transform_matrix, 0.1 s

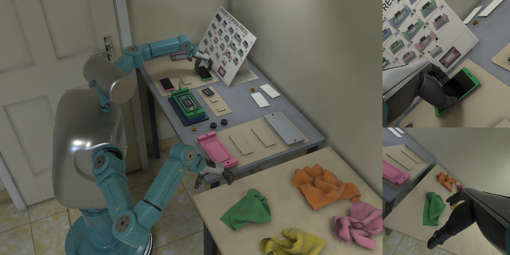R 474 -370 193, 0 0 -100, 100 0 0, 96, tips 15 -12 123, 21 106 124, 4 106 125. L 676 554 29, 0 1 -100, -99 -14 0, 47, tips 15 -16 125, 21 -77 126, 4 -80 125. Base. Camera 215 -1255 1318, 15 72 -68, 97 -23 -2
right matrix: -0.001 1.000 0.000 0.474 1.000 0.001 0.000 -0.370 0.000 0.000 -1.000 0.193; gripper: 0.096; thumb: 0.015 -0.012 0.123; index: 0.021 0.106 0.124; middle: 0.004 0.106 0.125
left matrix: 0.142 -0.990 -0.001 0.676 -0.990 -0.142 0.005 0.554 -0.005 0.000 -1.000 0.029; gripper: 0.047; thumb: 0.015 -0.016 0.125; index: 0.021 -0.077 0.126; middle: 0.004 -0.080 0.125
base: 0.000 0.000 0.000

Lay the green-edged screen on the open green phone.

right matrix: -0.001 1.000 0.000 0.474 1.000 0.001 0.000 -0.370 0.000 0.000 -1.000 0.194
left matrix: 0.142 -0.990 0.000 0.676 -0.990 -0.142 0.005 0.554 -0.005 0.000 -1.000 0.040; gripper: 0.032; thumb: 0.016 -0.026 0.123; index: 0.021 -0.073 0.125; middle: 0.004 -0.076 0.124
